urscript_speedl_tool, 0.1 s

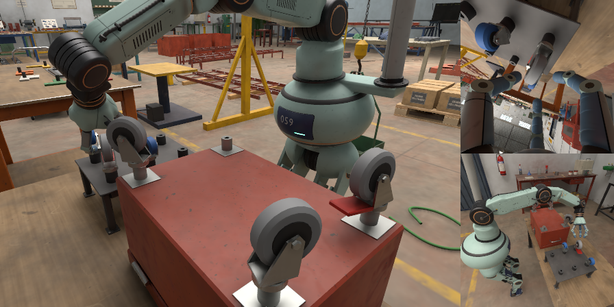R -319 256 668, -26 75 60, -92 0 -40, 58, tips 0 -37 147, 32 19 147, -32 19 146. Base. Camera 523, 0 42 91, 100 1 0

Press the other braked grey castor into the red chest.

speedl(in_tool([-0.003, -0.007, 0.112, 0.00, 0.00, 0.00]), a=5)
rq_move(186)
set_thumb([0.000, 0.060, 0.000])
set_index([-0.050, -0.030, 0.000])
set_middle([0.050, -0.030, 0.000])
set_base([0.000, 0.000, 0.00])
